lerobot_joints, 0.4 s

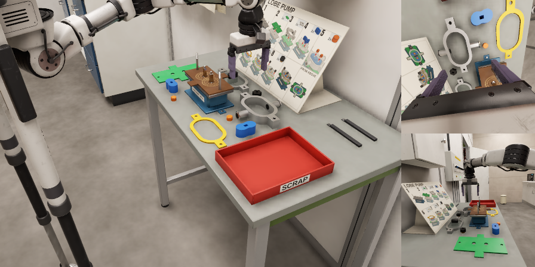R joints -6 103 89 79 78 93 35, 724 -338 155, 1 -1 -100, -94 34 -1, 103. Torso joints 608. Camera -76 -941 633, 56 58 -58, 70 -71 -3
{"j1.pos": -5.6, "j2.pos": 102.7, "j3.pos": 88.6, "j4.pos": 79.4, "j5.pos": 78.0, "j6.pos": 93.3, "j7.pos": 35.5, "grip.pos": 94, "t1.pos": 607.7}

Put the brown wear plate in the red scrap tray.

{"j1.pos": -22.1, "j2.pos": 102.9, "j3.pos": 85.3, "j4.pos": 96.4, "j5.pos": 76.5, "j6.pos": 93.1, "j7.pos": 34.5, "grip.pos": 94, "t1.pos": 606.8}
